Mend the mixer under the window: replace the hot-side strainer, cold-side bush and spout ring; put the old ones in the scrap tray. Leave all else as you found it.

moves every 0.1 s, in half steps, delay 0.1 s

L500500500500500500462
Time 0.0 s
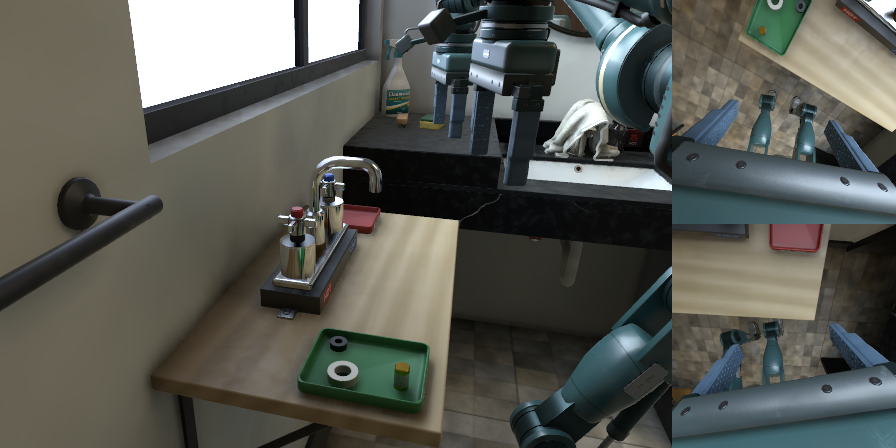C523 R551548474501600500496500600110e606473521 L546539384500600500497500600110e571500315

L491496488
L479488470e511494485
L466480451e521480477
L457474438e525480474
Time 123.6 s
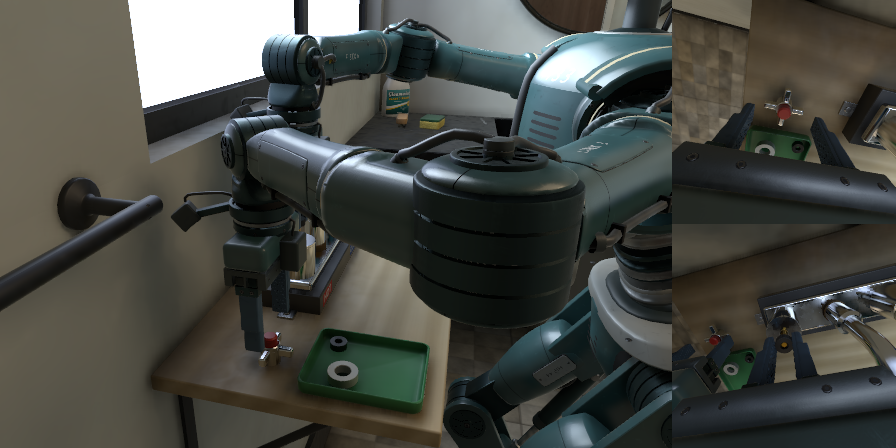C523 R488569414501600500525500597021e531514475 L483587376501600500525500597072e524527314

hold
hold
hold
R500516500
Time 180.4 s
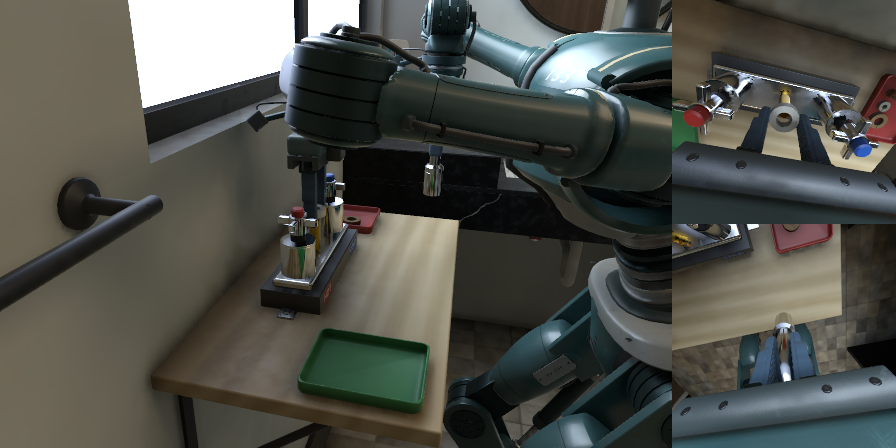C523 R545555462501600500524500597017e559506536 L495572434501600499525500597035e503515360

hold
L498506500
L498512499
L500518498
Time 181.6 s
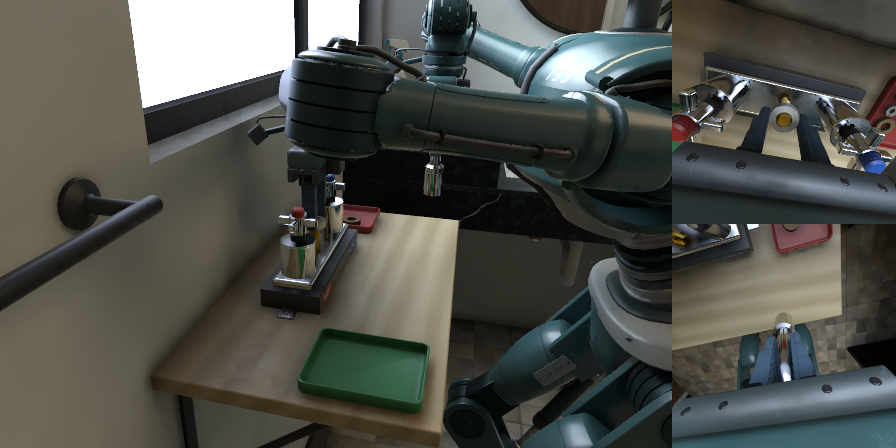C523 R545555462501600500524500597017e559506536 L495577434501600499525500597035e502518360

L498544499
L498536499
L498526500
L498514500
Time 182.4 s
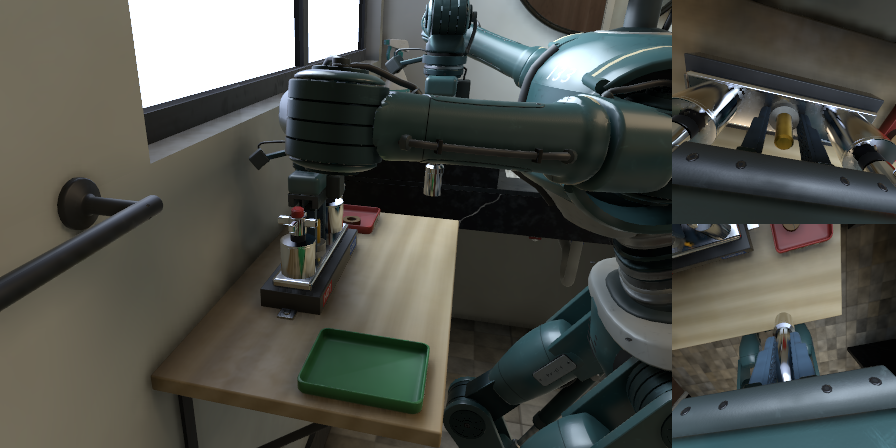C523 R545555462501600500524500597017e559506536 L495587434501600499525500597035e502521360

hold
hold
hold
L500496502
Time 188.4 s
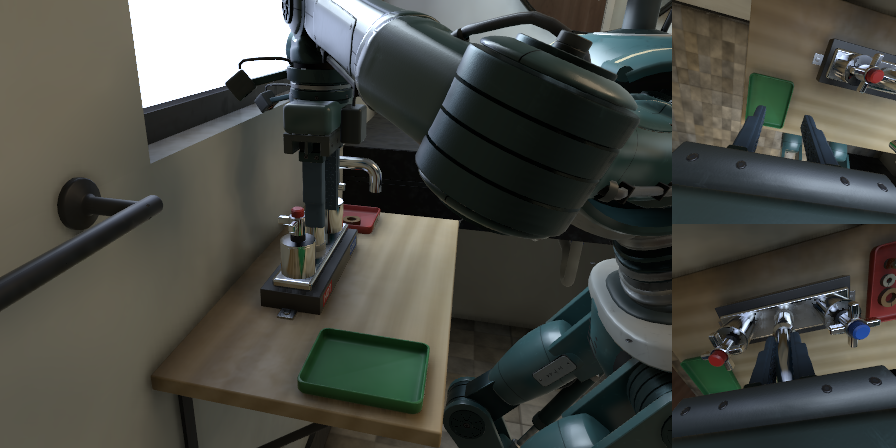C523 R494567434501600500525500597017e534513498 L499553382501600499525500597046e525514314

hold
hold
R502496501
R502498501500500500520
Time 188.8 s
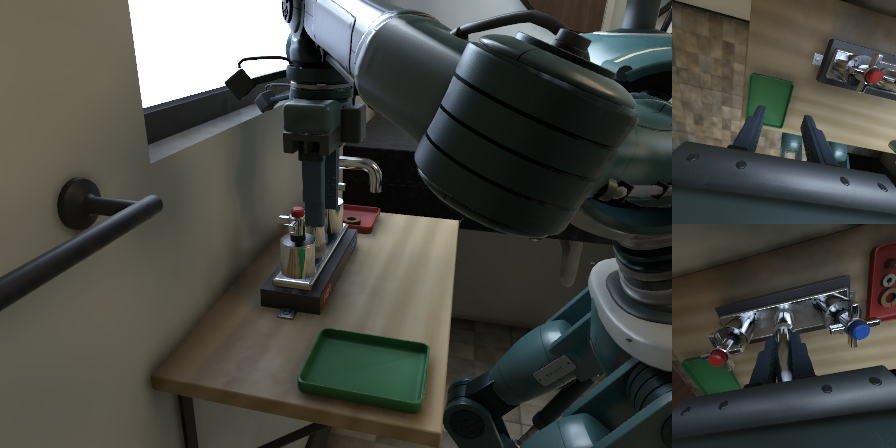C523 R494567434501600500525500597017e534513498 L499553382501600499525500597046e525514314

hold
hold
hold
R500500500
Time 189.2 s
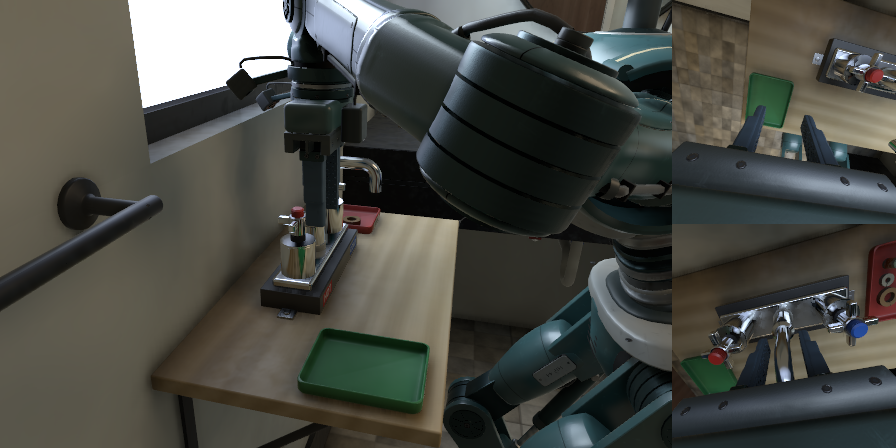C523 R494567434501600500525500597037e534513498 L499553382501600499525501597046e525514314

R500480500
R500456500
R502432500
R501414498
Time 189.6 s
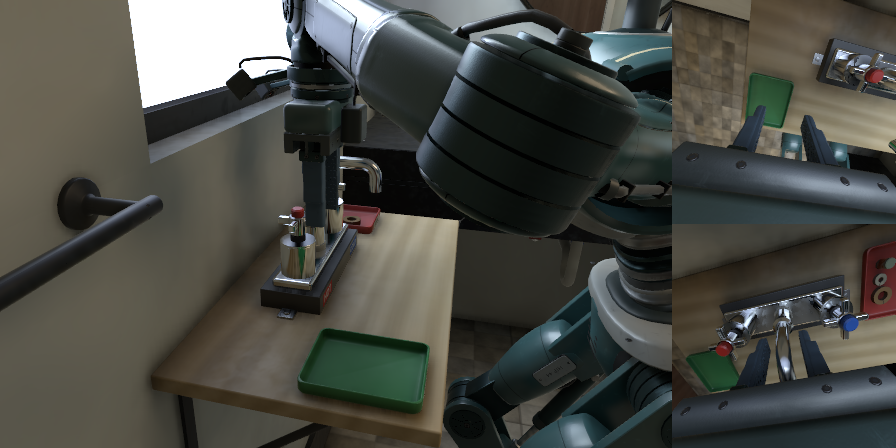C523 R494560434501600500525500597037e534510498 L499553382501600499525501597046e525514314

R500404500
R502402501500500500522
R511410510
R524424523e524450515
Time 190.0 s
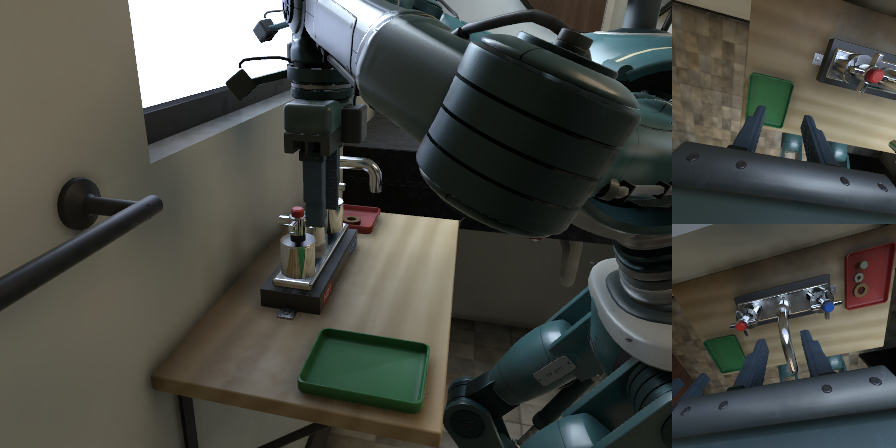C523 R495539435501600500525500597046e537501495 L499553382501600499525500597046e525514314

R543462543e532456550
R559498560e535480580
R565520569e533504589
R567528568e538512590
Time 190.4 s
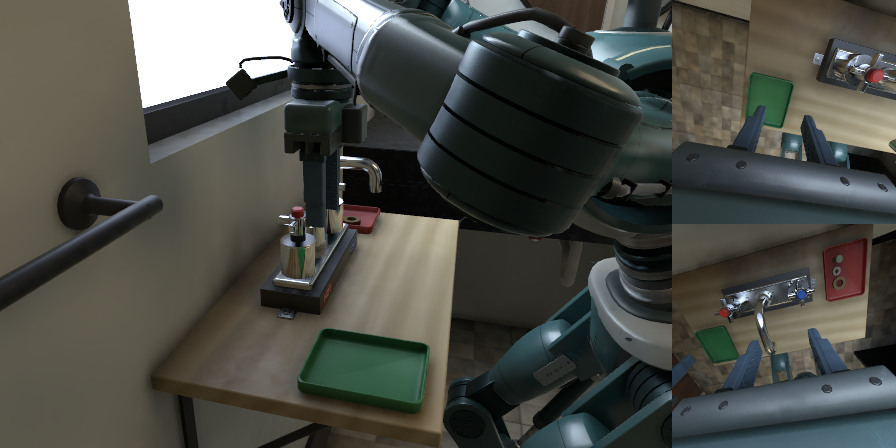C523 R505533445500600500525500597059e543493504 L499553382501600499525500597046e526514314

R565530565
R559528560
R546522547
R530514532
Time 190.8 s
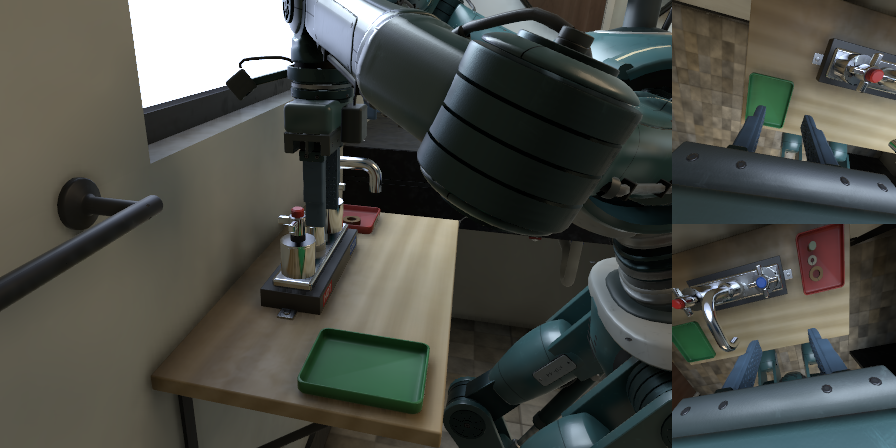C523 R519539458500600500525500597059e551496522 L499553382501600499525500597046e526514313

R516508515
hold
hold
hold
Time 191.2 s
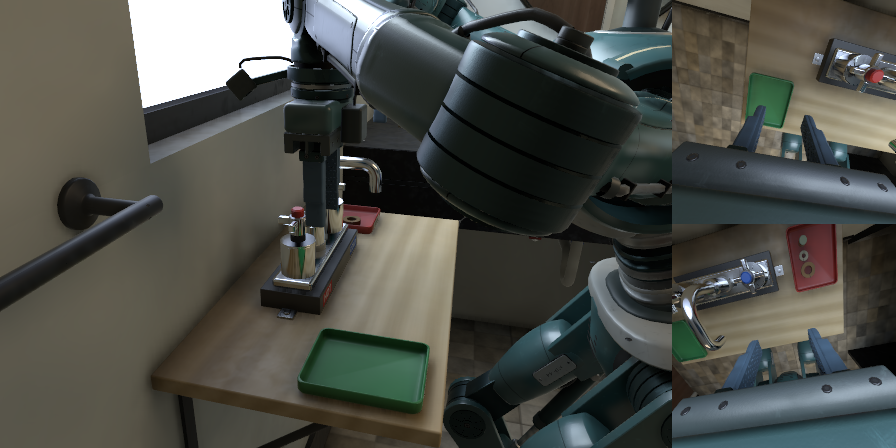C523 R522540461501600500525500597059e555498527 L499553382501600499525500597046e526514314

hold
hold
R498500500
hold
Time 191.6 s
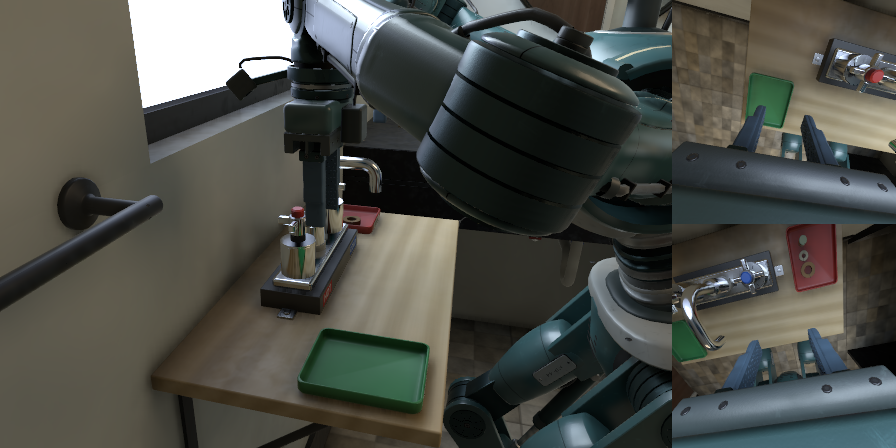C523 R521540461501600500525500597059e554498527 L499553382501600499525500597046e525514314

hold
hold
hold
hold
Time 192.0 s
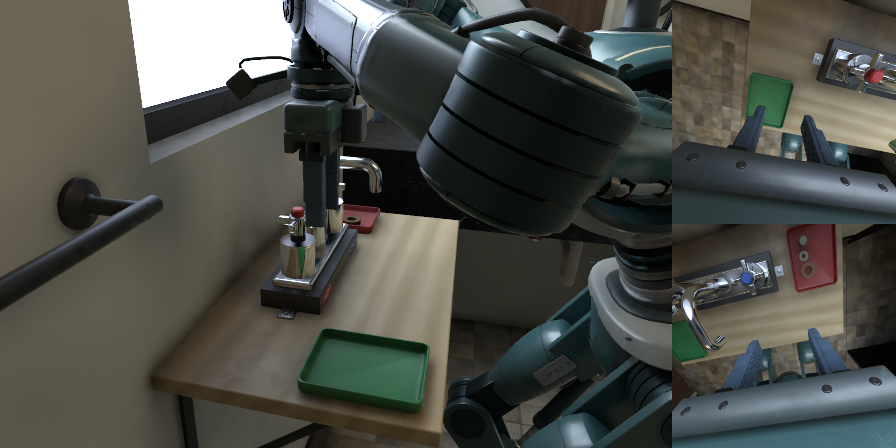C523 R521540461501600500525500597059e554498527 L499553382501600499525500597046e525514314

hold
hold
hold
hold
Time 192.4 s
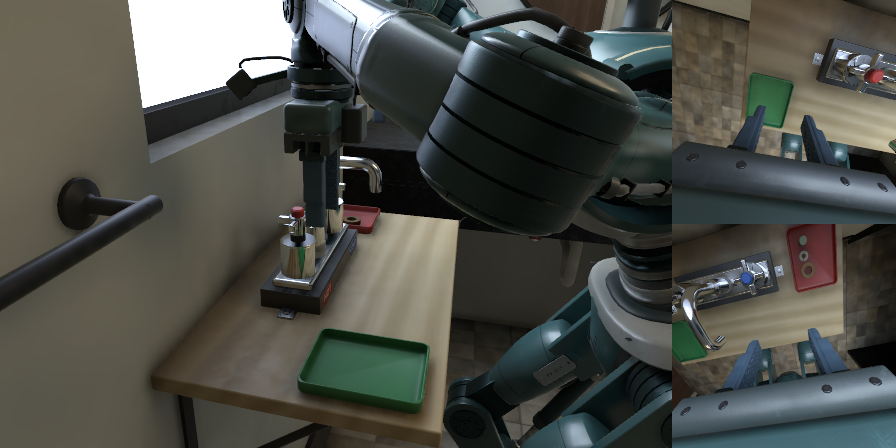C523 R521540461501600500525500597059e554498527 L499553382501600499525500597046e525514314

hold
hold
hold
hold
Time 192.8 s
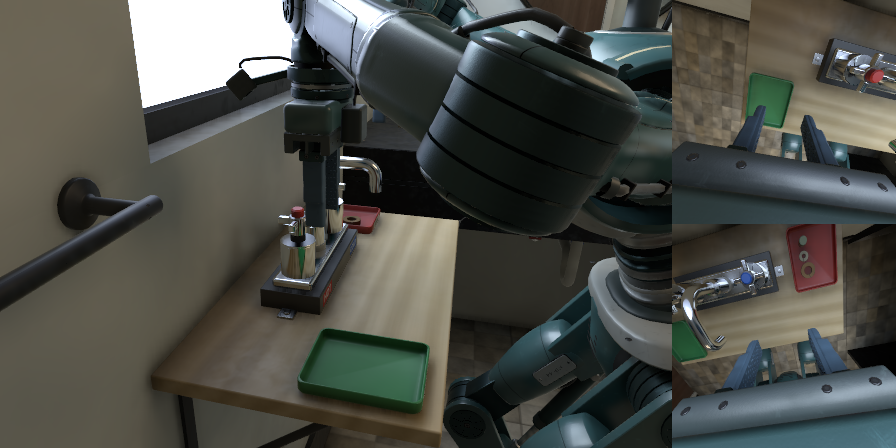C523 R521540461501600500525500597059e554498527 L499553382501600499525500597046e525514314

hold
hold
hold
hold
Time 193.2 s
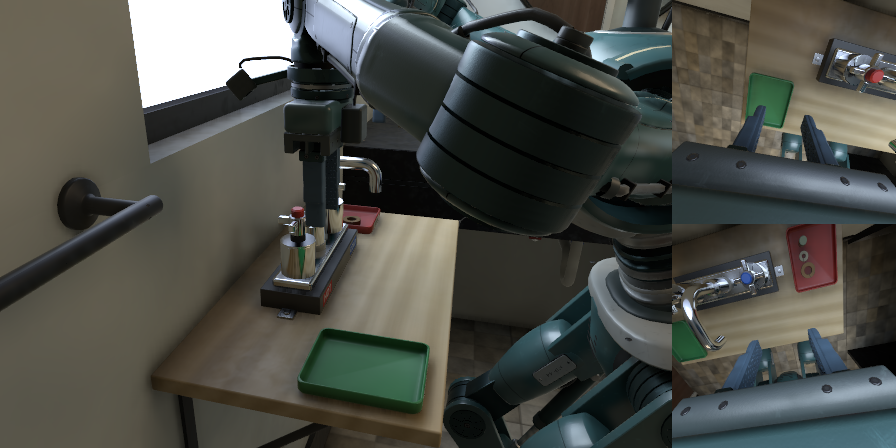C523 R521540461501600500525500597059e554498527 L499553382501600499525500597046e525514314

done
